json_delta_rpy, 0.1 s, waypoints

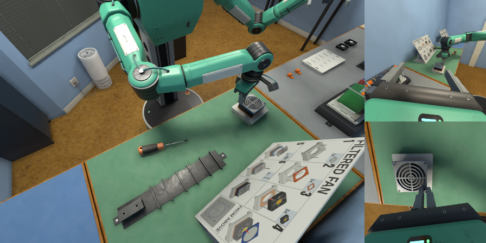R 600 49 80, 0 0 -100, 25 -97 0, 8. L 542 466 324, 52 -83 -18, -85 -48 -23, 110. Base. Camera 884 -405 630, -49 27 -83, 53 85 -4

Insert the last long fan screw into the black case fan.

{"right": {"position": {"x": -1.2, "y": -1.6, "z": -2.0}, "rotation": {"roll": 0.0, "pitch": 0.1, "yaw": -43.9}, "grip": 0.00}, "left": {"position": {"x": 0.0, "y": -0.3, "z": 0.3}, "rotation": {"roll": 0.1, "pitch": -0.1, "yaw": 0.0}}, "base": {"forward": -0.1, "left": -0.4, "turn_left": 0.0}}
